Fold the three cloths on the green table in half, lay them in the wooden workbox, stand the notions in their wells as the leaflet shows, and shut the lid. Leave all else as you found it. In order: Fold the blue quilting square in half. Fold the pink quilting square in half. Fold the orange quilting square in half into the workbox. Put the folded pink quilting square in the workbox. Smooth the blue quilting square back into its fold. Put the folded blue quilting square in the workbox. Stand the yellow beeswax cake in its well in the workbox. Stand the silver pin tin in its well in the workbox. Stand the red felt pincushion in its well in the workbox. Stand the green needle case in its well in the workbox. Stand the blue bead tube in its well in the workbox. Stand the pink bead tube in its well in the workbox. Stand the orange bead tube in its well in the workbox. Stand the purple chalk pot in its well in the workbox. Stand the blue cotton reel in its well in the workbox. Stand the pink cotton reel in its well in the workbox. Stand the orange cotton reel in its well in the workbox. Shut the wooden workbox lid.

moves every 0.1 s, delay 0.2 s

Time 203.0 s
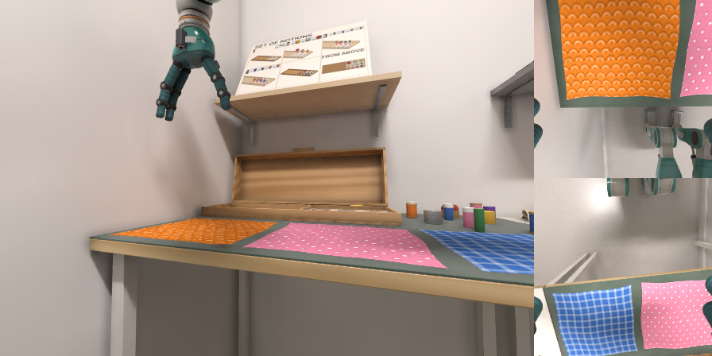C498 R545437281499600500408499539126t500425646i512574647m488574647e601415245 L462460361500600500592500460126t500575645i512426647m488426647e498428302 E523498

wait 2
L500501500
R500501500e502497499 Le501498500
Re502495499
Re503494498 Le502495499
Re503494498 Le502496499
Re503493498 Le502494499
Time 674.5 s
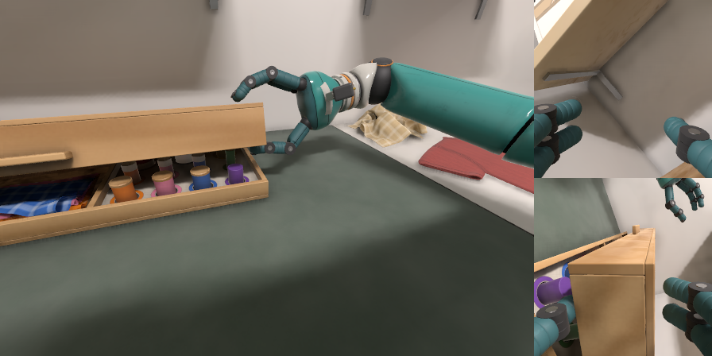C529 R494526341408518466473406522065t500458646i512540647m488540647e588522299 L400490298465474590559569542066t500542646i512459647m488459647e448549191 E476530

R500503499503500500500
R501504499503500501500
R503505498504500501500t500502499
R503506498504500501500
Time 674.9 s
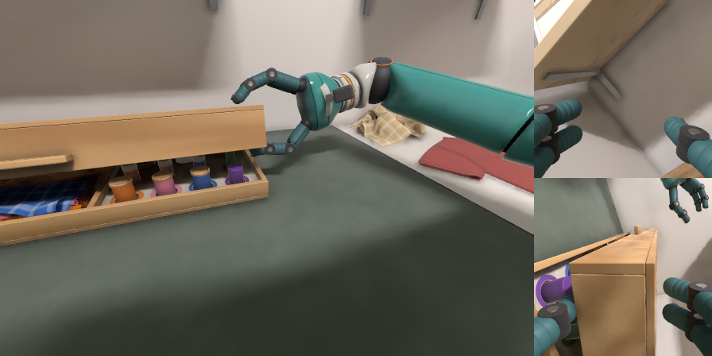C529 R494527341408520466472406519065t500458646i512540647m488540647e588522299 L400490298465474590559569542066t500542646i512459647m488459647e448549191 E476530

R503506498504500501500
R503506498504500501500
R503506498504500501500
R502505498504500501500
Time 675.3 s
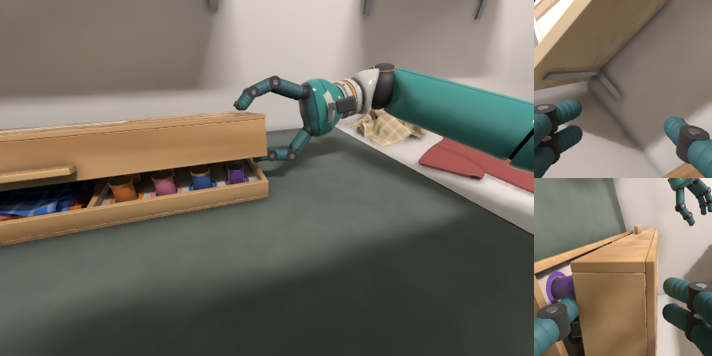C529 R495529340408520467474404514065t500459645i512540647m488540647e589524297 L400490298465474590559569542066t500542646i512459647m488459647e448549191 E476530

R502504499503500501500
R502504499503500501500
R503502500
R503500500501500501500
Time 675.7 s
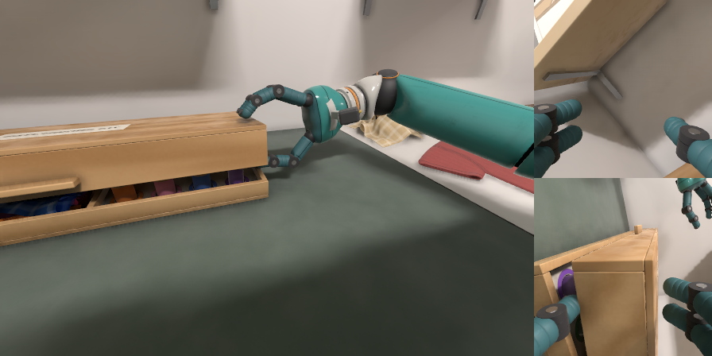C529 R496532339408521468475403508065t500458645i512540647m488540647e590525295 L400490298465474590559569542066t500542646i512459647m488459647e448549191 E476530

R504500501501500501500
R504500501501500500500
R504500501501500500500t500503500
R503501500501499500500
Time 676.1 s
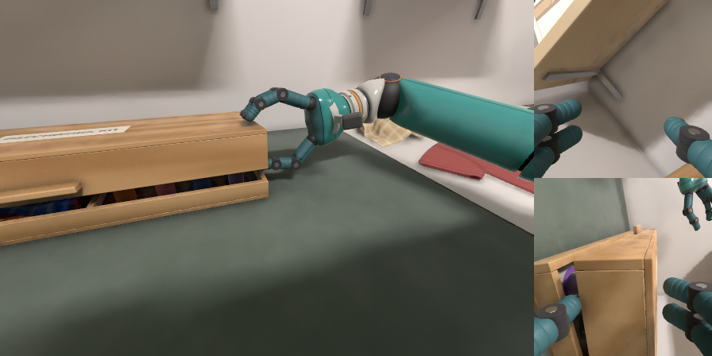C529 R498533339407520469477403506065t500458645i512540647m488540647e590525294 L400490298465474590559569542066t500542646i512459647m488459647e448549191 E476530

R502501500501499500500
R501502500501500500500
R501502500501500501500
R501502499501500501500t500499500
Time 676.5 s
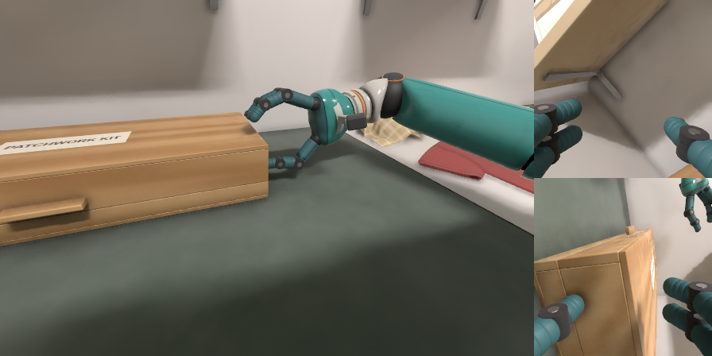C529 R499533340407521468477403504063t500460645i512540647m488540647e591525294 L400490298465474590559569542066t500542646i512459647m488459647e448549191 E476530

R502502500501500500500t500498500
R502502500502500500500
R501502500501500500500
R501502500
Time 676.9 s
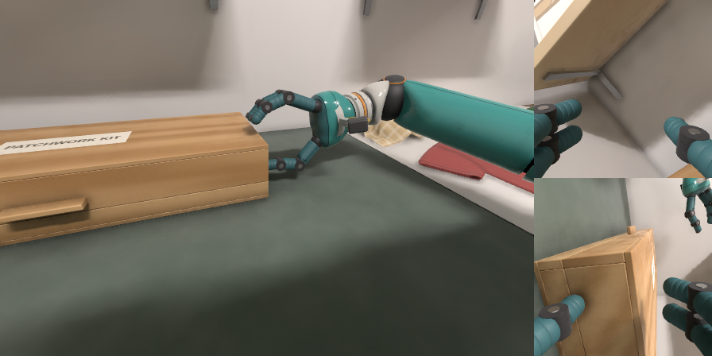C529 R500534340407521469477403503063t500460645i512540647m488540647e591525294 L400490298465474590559569542066t500542646i512459647m488459647e448549191 E476530

R501502501
R502502501
hold
R501500500
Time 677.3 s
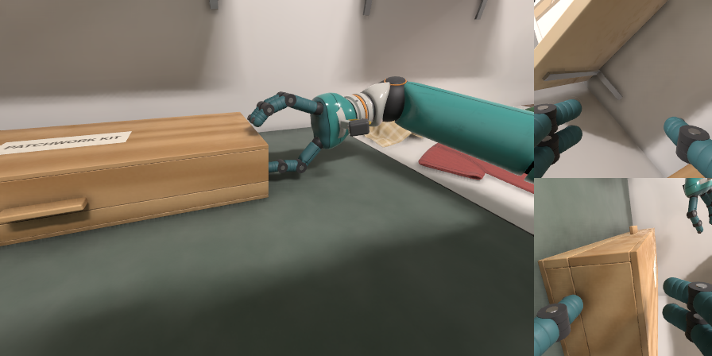C529 R500535340407521469477403502064t500459645i512540647m488540647e591526293 L400490298465474590559569542066t500542646i512459647m488459647e448549191 E476530

hold
hold
R503497501t500496500i500504500m500504500
R507495502t500487500i500513500m500513500
R509493503t500480500i500520500m500520500
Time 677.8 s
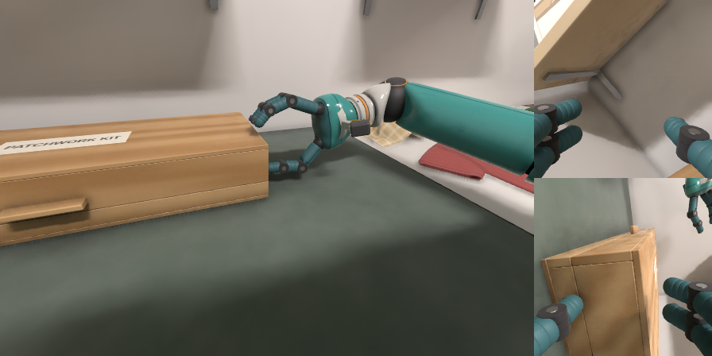C529 R501535340407521469477403502065t500459645i512540647m488540647e591526293 L400490298465474590559569542066t500542646i512459647m488459647e448549191 E476530

R510492503t500477500i500523500m500520500
R512490503t500485500m500516499
R514489503
R514488502t500497500m500505500
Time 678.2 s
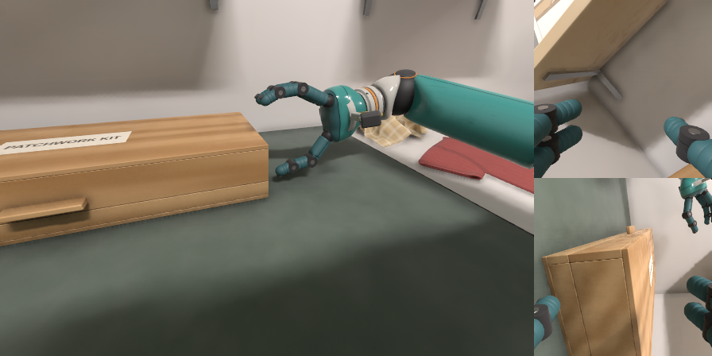C529 R505531341407521469477403502108t500436646i512562647m488561647e593524294 L400490298465474590559569542066t500542646i512459647m488459647e448549191 E476530

R513487500m500502500
R514486498t500499500
R515485497e514491497
R515486497
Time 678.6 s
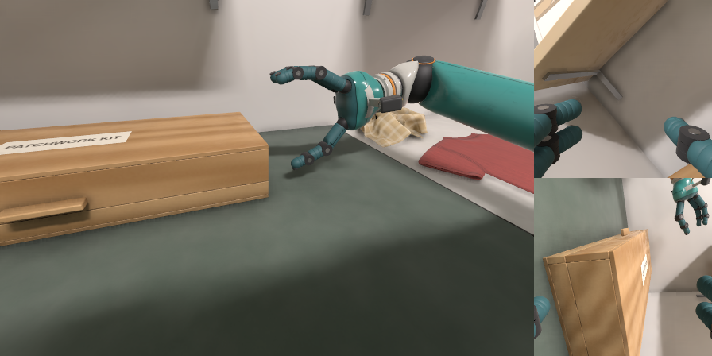C529 R511526341407521469477403502119t500431646i512567647m488568646e597522293 L400490298465474590559569542066t500542646i512459647m488459647e448549191 E476530

R514485498
R513487498
R512487498
R511488497
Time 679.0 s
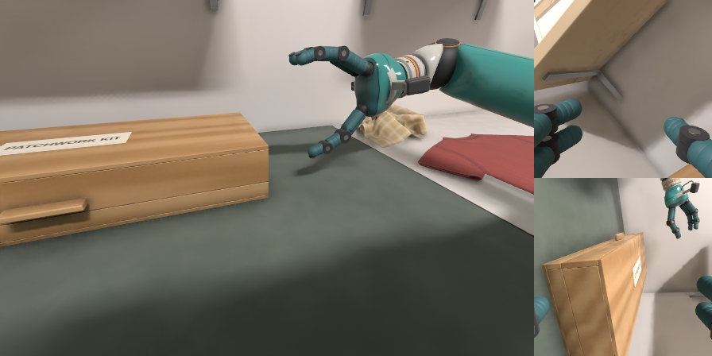C529 R517520340407521469477403502119t500431646i512567647m488567646e603519292 L400490298465474590559569542066t500542646i512459647m488459647e448549191 E476530

R510490498
R509491498
R507493499
R504496500
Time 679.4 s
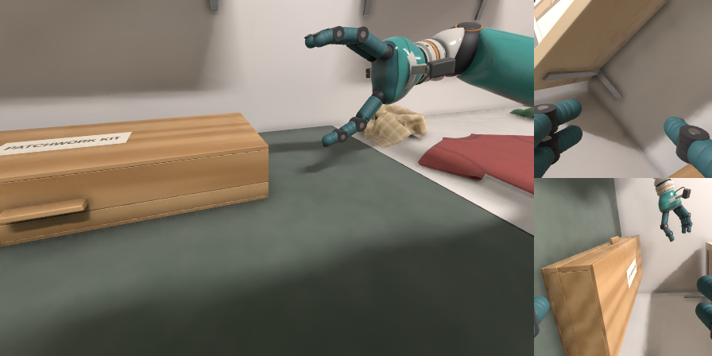C529 R521515339407521469477403502119t500431646i512567647m488567646e606516291 L400490298465474590559569542066t500542646i512459647m488459647e448549191 E476530

hold
R500500500
hold
hold
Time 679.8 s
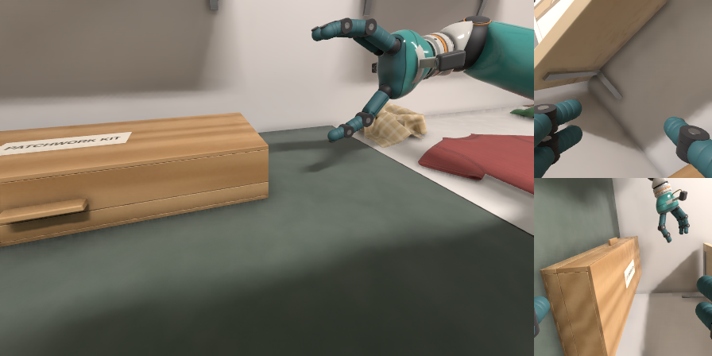C529 R523514339407521469477403502119t500431646i512567647m488567646e607515291 L400490298465474590559569542066t500542646i512459647m488459647e448549191 E476530

hold
hold
hold
hold
